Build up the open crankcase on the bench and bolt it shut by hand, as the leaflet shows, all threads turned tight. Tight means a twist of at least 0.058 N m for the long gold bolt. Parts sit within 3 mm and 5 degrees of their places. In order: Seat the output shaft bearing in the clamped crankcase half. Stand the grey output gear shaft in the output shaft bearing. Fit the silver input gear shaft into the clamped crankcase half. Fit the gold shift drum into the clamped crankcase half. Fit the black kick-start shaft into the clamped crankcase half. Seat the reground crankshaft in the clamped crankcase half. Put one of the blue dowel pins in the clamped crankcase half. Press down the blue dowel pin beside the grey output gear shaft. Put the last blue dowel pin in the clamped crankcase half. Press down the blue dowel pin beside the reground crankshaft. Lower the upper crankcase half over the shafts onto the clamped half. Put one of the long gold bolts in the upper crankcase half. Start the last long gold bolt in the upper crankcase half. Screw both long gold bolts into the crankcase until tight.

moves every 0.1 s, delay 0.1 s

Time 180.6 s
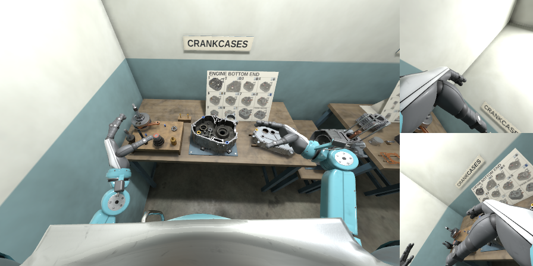C553 R557595318400502503503515599096t515488623i521606624m504606625e581610226 L446585316556485582580534451096t515512623i521394624m504394625e422604197

hold
B503497501
B509489505
B518479510
B527469514
B534461517
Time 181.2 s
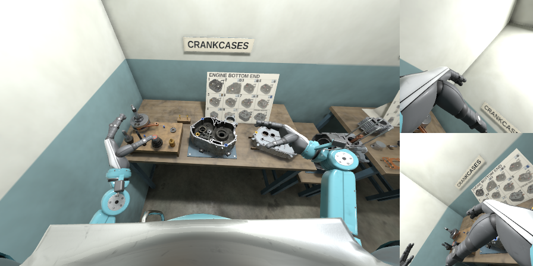C553 R557595318400502503503515599096t515488623i521606624m504606625e580610225 L446585316556485582580534451096t515512623i521394624m504394625e420604197

B538457520
B539455521
B538456520
B535460519
B530466516
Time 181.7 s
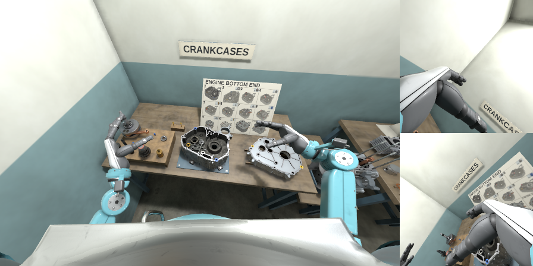C553 R557595318400502503503515599096t515488623i521606624m504606625e581610226 L446585316556485582580534451096t515512623i521394624m504394625e421604197

B523473512
B515483508
hold
hold
hold
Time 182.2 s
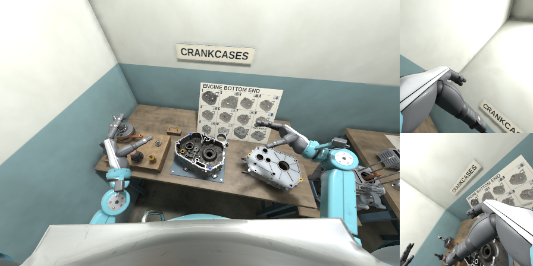C553 R557596318400502503503516599096t515488623i521606624m504606625e580609226 L446585316556486582580534451096t515512623i521394624m504394625e421604197

hold
hold
hold
hold
hold
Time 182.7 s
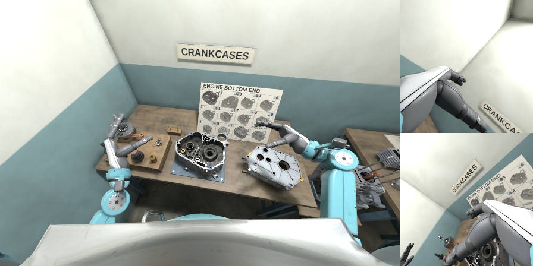C553 R557595318400502503503515599096t515488623i521606624m504606625e581610226 L446585316556485582580534451096t515512623i521394624m504394625e422604197

hold
hold
R500502500 L500502500
R500506500e505504498 L500506500e502506500
R500512500e508510497 L500512500e504513499
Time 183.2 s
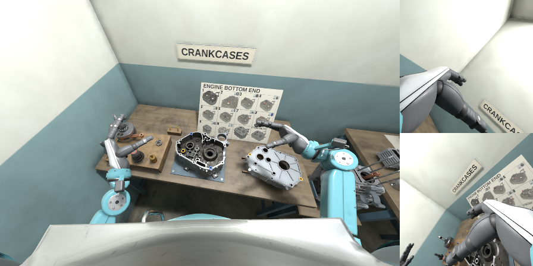C553 R557596318400502503503515599096t515488623i521606624m504606625e581609226 L446585316556485582580534451096t515512623i521394624m504394625e421604197

R500519500e509516496 L500519500e504519499
R500524500e507519497 L500524500e501520500
R500527500e505520497 L500527500e498520501
R500525500e504519498 L500526500e498520501
R500523500e504519498 L500523501e499520501
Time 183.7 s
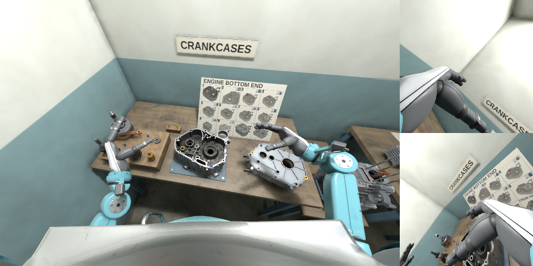C553 R557597316400502503503515599096t515488623i521606624m504606625e584608223 L446587315556485582580534451096t515512623i521394624m504394625e422604195

R500520500e504519499 L500519501e501520500
R500520500e504519499 L500519500e501519500
R500521500e503519499 L500521500e500519499
R500521500e503519499 L500522500e500519500
R500521500e503519499 L500521500e500519500
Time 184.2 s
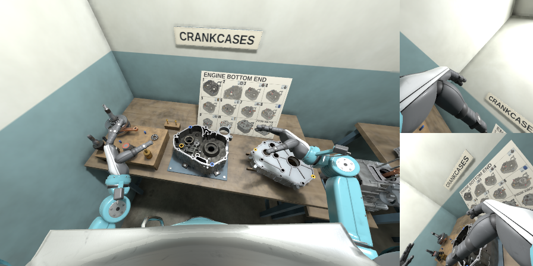C553 R557598314400502503503515599096t515488623i521606624m504606625e586606219 L446587312556485582580534451096t515512623i521394624m504394625e422602193

R500520500e504519499 L500520500e500519499
R500520500e504519499 L500520500e500519500
R500520500e503519499 L500520500e500519500
R500520500e503519499 L500520500e499518500
R500520500e504518499 L500520500e500518500
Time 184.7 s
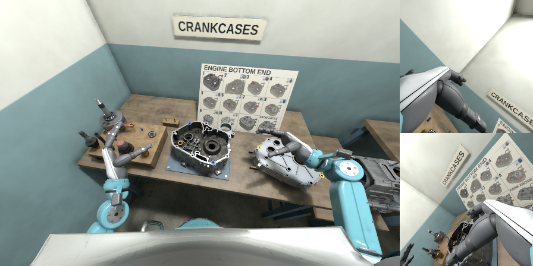C553 R557597310400502503503515599096t515488623i521606624m504606625e588605215 L446587309556485582580534451096t515512623i521394624m504394625e422601190

R500516500e505517499 L500516499e502518499
R500510500e506514499 L500510499e503515498
Re505506499
hold
hold
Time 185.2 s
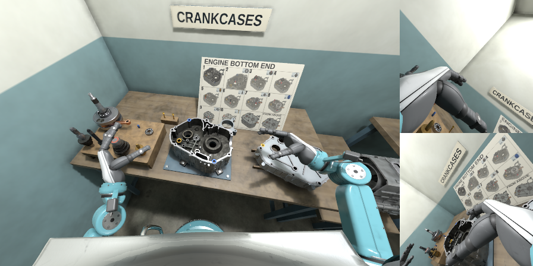C553 R557595308400502503503515599096t515488623i521606624m504606625e591604212 L446584306556485582580534451096t515512623i521394624m504394625e423601186

hold
R500501500
hold
R498499501501499499500
R494495505503497498500
R488490509506495496500e509498515
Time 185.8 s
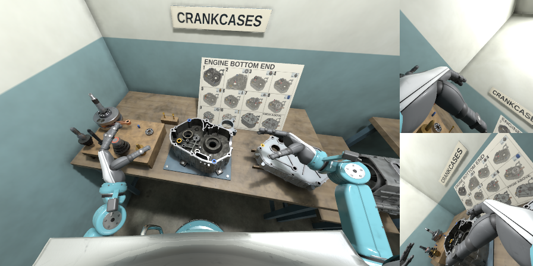C553 R557595308400503502502514599096t515488623i521606624m504606625e591604213 L446585306556485582580534451096t515512623i521394624m504394625e423601187

R483486512508493493500e515496521
R478482514511491490500e518494528
R474479515514490488500e520491534
R472477515516488486500e523485538
R472478513517488483500e526479541
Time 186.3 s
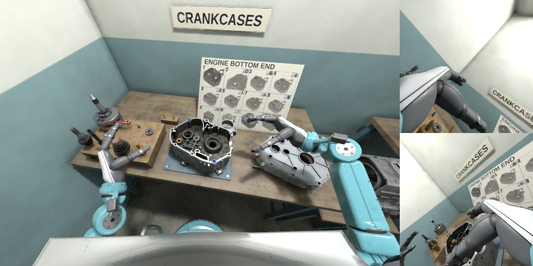C553 R546586314403520488487496599096t515488623i521606624m504606625e599602225 L446584306556485582580534451096t515512623i521394624m504394625e423601187

R475480512518488481500e528473541
R479483510519488479500e529467540
R485486509520490477500e529461536
R492490508520491477500e528456530
R501493508520493476500e527452523
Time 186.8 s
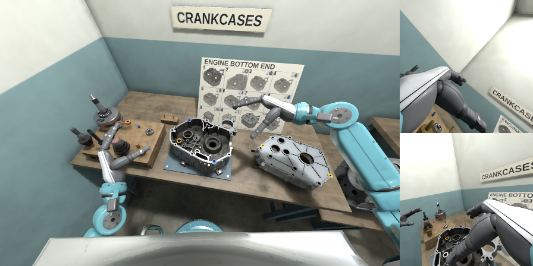C553 R536579320422560483461474588096t515488623i521606624m504606625e613586246 L446585306556485582580534451096t515512623i521394624m504394625e423601187

R511495509518495476500e525451516
R519496510517497477500e523451508
R525496510516499479500e521453500
R530496509514500481500e518456494
R534496508512501483500e515461489
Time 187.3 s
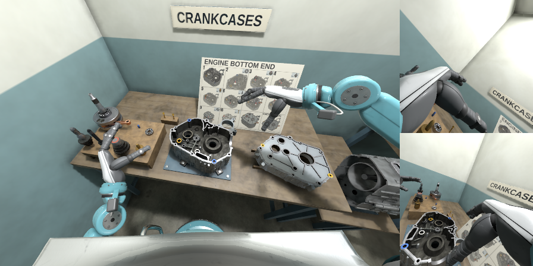C553 R545577325454589502442468575096t515488623i521606624m504606625e626561253 L446584306556485582580534451096t515512623i521394624m504394625e423601187

R534495507511503485500e511467487
R532495505509503488500e509473485
R529495503507503490500e507479485
R524496503505503492500e505485488
R517497502504502494500e504490490
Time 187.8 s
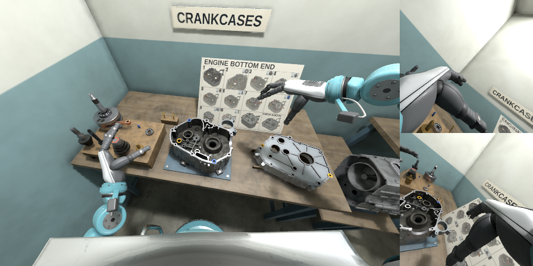C553 R563575329477595519438470573096t515488623i521606624m504606625e632545246 L446585306556485582580534451096t515512623i521394624m504394625e423601187

R511498501
R505499500501501499500
hold
hold
hold
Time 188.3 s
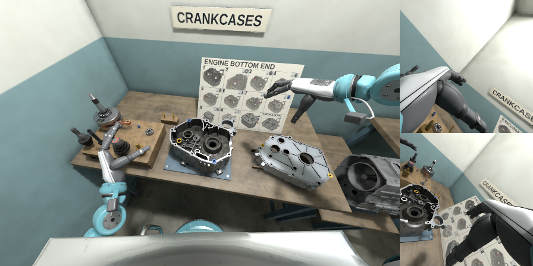C553 R567574329481596523439470573096t515488623i521606624m504606625e633542243 L446585306556485582580534451096t515512623i521394624m504394625e423601187

hold
Li501500500m501500500
Li502500500
Lm502500500
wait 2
Li501500500
hold
Rt500501501i500499501m500498500 Lt500499500i500505501m500502500
Rt500507501i500493501m500493500 L499503506502500501500t500493501i500510501m500507500
R499501500t500511501i500488501m500488500 L498507513504501503500t500488501i500514501m500512500
R499501500t500514501i500486501m500488500 L496511520506503507500t500485501i500512500m500512500
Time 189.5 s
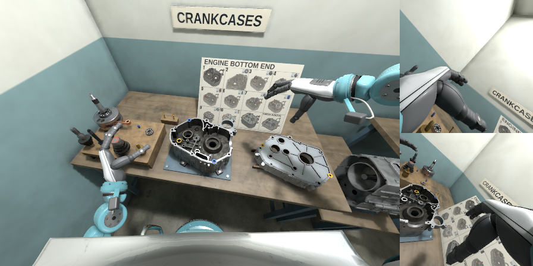C553 R567574329481596523439471573096t515490624i521603625m504604625e633542243 L446585307556485582580535452096t515510624i524400625m506396625e422601188

R499501500499499500500t500513500i500488500m500488500 L495512524507504511500t500487500i500511500m500512500
Rt500512500i500489500m500488500 L495512524506504514500t500488500i500511500m500512500
R500500500500500500500t500513500i500490500m500488500 L496511523505504516500t500494500i500504500m500512500
Rt500506500i500495500m500489500 L496509521503504517500t500494500i500504500m500505500
Rt500504500i500495500m500495500 L496508518502503518500t500496500i500503500m500505500
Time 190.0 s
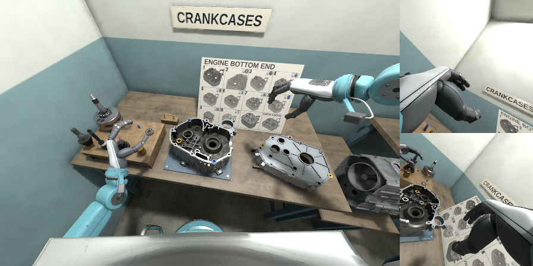C553 R567575329481596522438471573055t515512624i521582626m504582625e633542244 L444592319565490576565558452058t515490624i524417626m506418625e407603205

Rt500503500i500496500m500497500 L497507516501503518500t500496500
Ri500497500 L497506515500502518500t500490499i500505499m500506499
Rt501518497i500488498m500493498 L498505514499502518500t499500500i500501500m500501500
Rt500501500i500498500m500499500 L498505513498502518500t500501500
Ri500502500 L499504512497502518500
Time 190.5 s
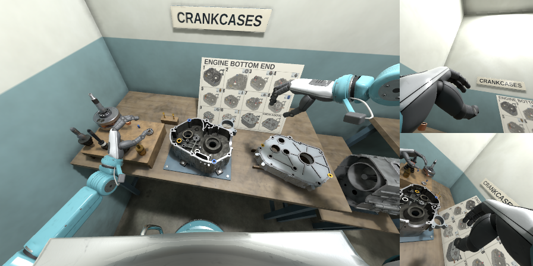C553 R567575329481596522438471573036t516523623i521572625m504575624e633542244 L443596327568511572541576450047t515484624i524422625m506422625e397599215

L499503511497501517500
L499502510497501517500
L499503510496502518500
L499503509496502518500
L500502509496501517500
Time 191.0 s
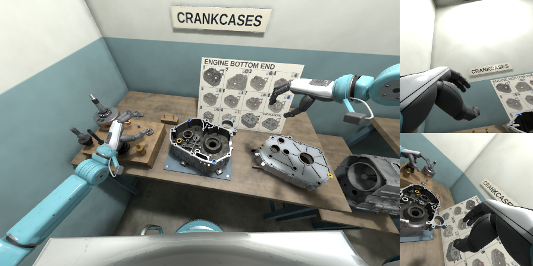C553 R567575329481596522438471573046t515517624i521577625m504577625e633542244 L442598333563534569516582445050t515486624i524421626m506421625e389594221

L501502508496501517500
L501502508496501518500
L500502508496501518500
L500502508496501517500
L500503507496501517500
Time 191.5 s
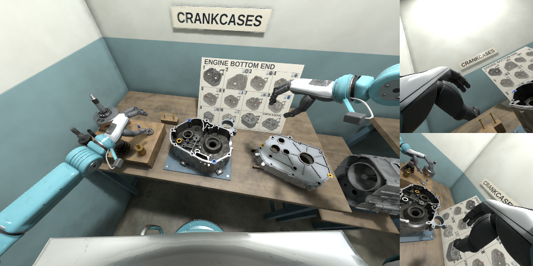C553 R567575329481596522438471573046t515516624i521577625m504577625e633542244 L442601337548560564486578439050t515486624i524421626m506421625e384589227

L501503507495501517500
L501503507494501517500
L501503507493502517500
L500504507492502516500
L500504508491501515500
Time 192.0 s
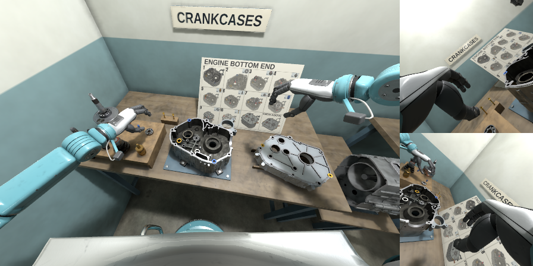C553 R567575329481596522438471573046t515516624i521577625m504577625e633542244 L442603341530576557464565433050t515486624i524421626m506421625e379582236

L500505508490502515500
L500506508489502514500
L499507508488502513500
L500509509487502511500
L499513510486502509500
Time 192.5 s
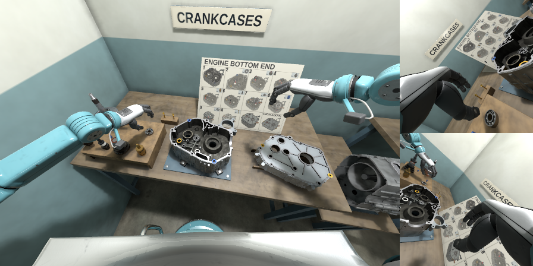C553 R567575329481596522438471573046t515516624i521577625m504577625e633542244 L440607344507592539447536424050t515486624i524421626m506421625e378574250

L498518510485502506500
L498518507489501503500
L499516504494501500500
L500511502
L500505501499500500500
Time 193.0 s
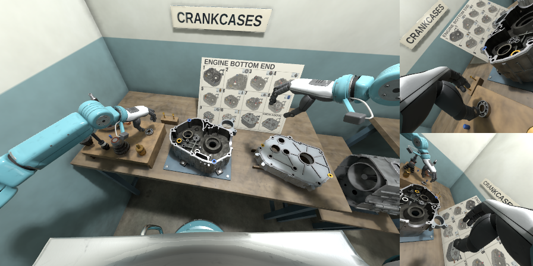C553 R567575329481596522438471573046t515516624i521577625m504577625e633542244 L439616347501598521442518420050t515486624i524421626m506421625e383573260

hold
hold
L500500500
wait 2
L499502501498500500500
L498505501495500500500
L497509501491500500500
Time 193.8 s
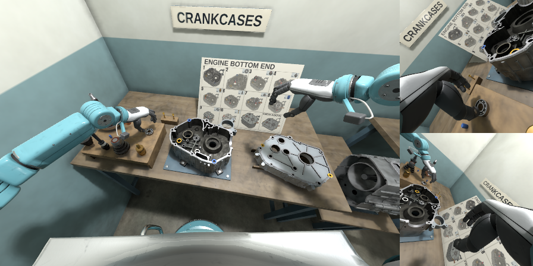C553 R567575329481596522438471573046t515516624i521577625m504577625e633542244 L439617348501598518443515420050t515486624i524421626m506421625e383574260

L496513501489499500500
L496515502490499500500
L497518501492500500500
L499516500
L500513500498500500500
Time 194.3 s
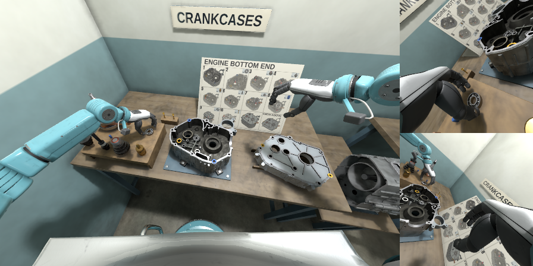C553 R567575329481596522438471573046t515516624i521577625m504577625e633542243 L438624348501600503443503418050t515486624i524421626m506421625e387574265

L500508500
hold
L499501500
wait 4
Lt500495500i500505500m500505500
hold
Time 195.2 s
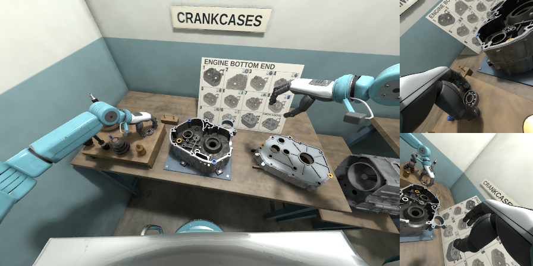C553 R567575329481596522438471573046t515516624i521577625m504577625e633542244 L437628348501600501443501418050t515486624i524421626m506421625e388575265

Lt500495500i500505500m500505500
Lt500496500i500506500m500505500
Lt500496500i500506500m500505500
Lt500496500i500506500m500505500
Lt500501500i500506500m500502500
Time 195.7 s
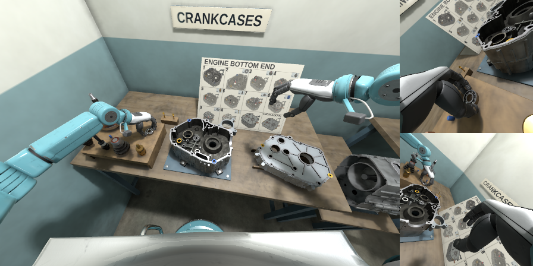C553 R567575329481596522438471573046t515516624i521577625m504577625e633542244 L437628348501600501443501418037t515480624i524428626m506428625e388575265

Lt500497499i500502499m500501499
Lt500492499i500503499m500502499
Lt501490499m500503499
L500498500t501493499i499502499m500502499
L501493500i499503499m500503499
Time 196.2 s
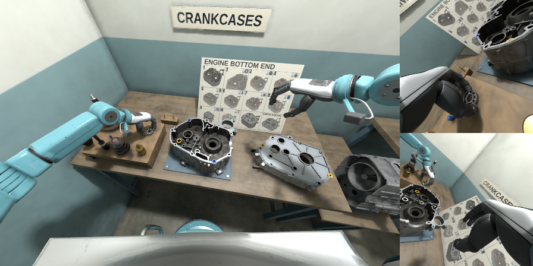C553 R567575329481596522438471573046t515516624i521577625m504577625e633542243 L437628348501600501443501418033t515479624i524431626m506430625e388575265

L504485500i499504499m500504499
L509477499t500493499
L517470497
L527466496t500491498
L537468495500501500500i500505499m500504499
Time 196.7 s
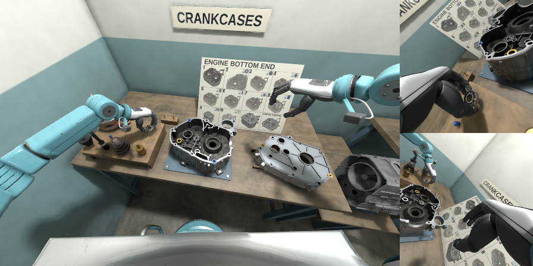C553 R567575329481596522438471573046t515516624i521577625m504577625e633542243 L440621347501600501443501418033t515479624i524431625m506430625e387573267

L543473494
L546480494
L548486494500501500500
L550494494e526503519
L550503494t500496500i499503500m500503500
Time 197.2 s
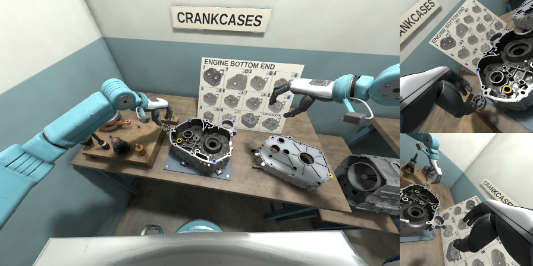C553 R567575329481596522438471573046t515516624i521577625m504577625e633542244 L463606344501600501442501418023t515472623i524435624m506434624e397573276

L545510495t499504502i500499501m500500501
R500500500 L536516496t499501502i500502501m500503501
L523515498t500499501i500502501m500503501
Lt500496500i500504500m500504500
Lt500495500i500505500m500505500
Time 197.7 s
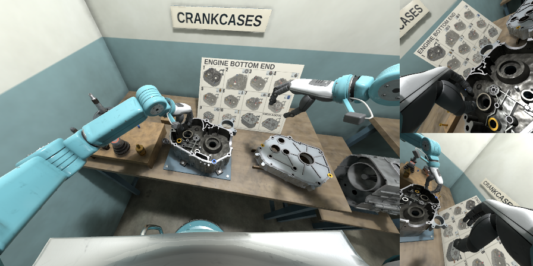C553 R567575329481596522438471573046t515516624i521577625m504577625e633542244 L484611342501600501442501419020t515472624i524437625m506437625e410577282

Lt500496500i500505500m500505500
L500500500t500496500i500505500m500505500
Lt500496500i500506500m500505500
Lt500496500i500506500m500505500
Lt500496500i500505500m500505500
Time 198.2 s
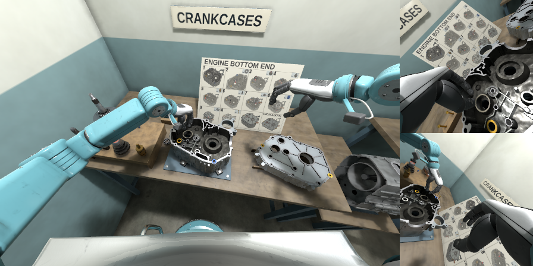C553 R567575329481596522438471573046t515516624i521577625m504577625e633542244 L485611342501600501442501419006t515465624i524445626m506444625e410577282

Lt500496500m500504500
L496499500t500505500i500490500m500492500
L488497501t500511500i501482501m500485500
L477496503500497500500t500517500i500482499m500480500
L467496504500494501500t500518500i500481499m500481500
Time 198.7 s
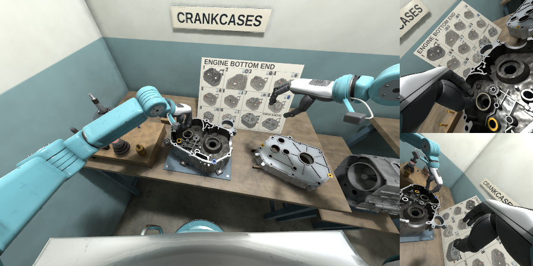C553 R567575329481596522438471573046t515516624i521577625m504577625e633542244 L483611342501600501442501419005t515464624i524445626m506444625e409577281

L461497504500490501500t500514500i500487499m500486500
L459499504501486501500t500509500i500491500
L462504504501484502500
L468512504501486502500
L478522503501490501500
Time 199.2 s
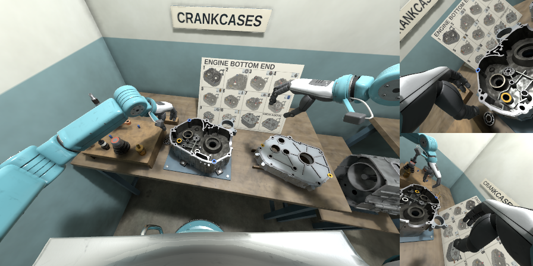C553 R567575329481596522438471573046t515516624i521577625m504577625e633542244 L465610344499600502456502410049t515485624i524421625m506421625e398576275

L488529502
L496532500500498500500
L500532500
L500530500
L500527500
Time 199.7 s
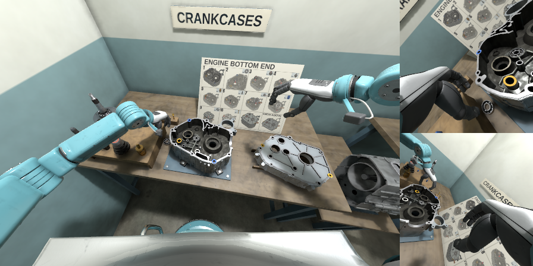C553 R567575329481596522438471573046t515516624i521577625m504577625e633542244 L457623345498600503468502405050t515486624i524421625m506421625e397581270

L500523499
L500518500e502503499
L501512500
L500506501
hold
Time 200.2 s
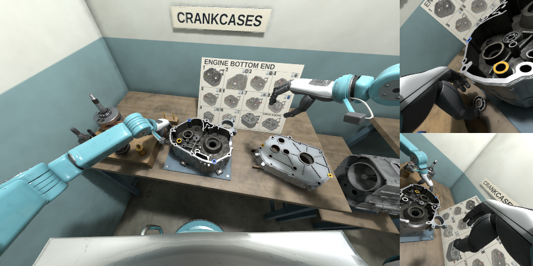C553 R567575329481596522438471573046t515516624i521577625m504577625e633542244 L457635345498600503468502405050t515486624i524421625m506421625e399584268

hold
hold
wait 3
L499507500500500501500
L499515501
L499519501
